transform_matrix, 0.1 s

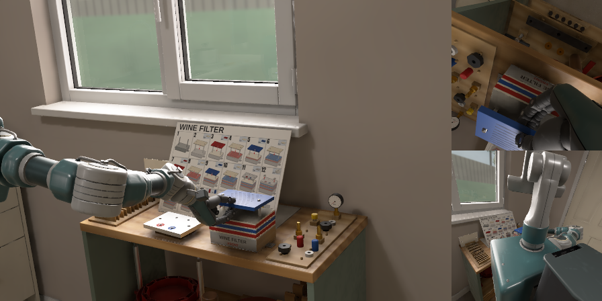R 605 -300 126, 99 11 -6, -6 -1 -100, 5, tips 15 37 125, 23 57 125, 6 57 125, -10 43 56, -22 42 51. Base. Camera -225 -1524 701, 54 80 -27, 82 -57 -7
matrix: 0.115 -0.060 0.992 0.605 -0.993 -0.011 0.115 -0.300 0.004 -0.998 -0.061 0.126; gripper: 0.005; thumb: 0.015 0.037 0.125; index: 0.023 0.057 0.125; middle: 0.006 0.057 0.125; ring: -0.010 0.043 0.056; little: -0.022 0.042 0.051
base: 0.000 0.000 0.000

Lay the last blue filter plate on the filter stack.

matrix: 0.115 -0.059 0.992 0.604 -0.993 -0.010 0.115 -0.301 0.003 -0.998 -0.060 0.123; gripper: 0.000; thumb: 0.016 0.055 0.118; index: 0.023 0.049 0.122; middle: 0.006 0.048 0.122; ring: -0.011 0.043 0.056; little: -0.021 0.042 0.051
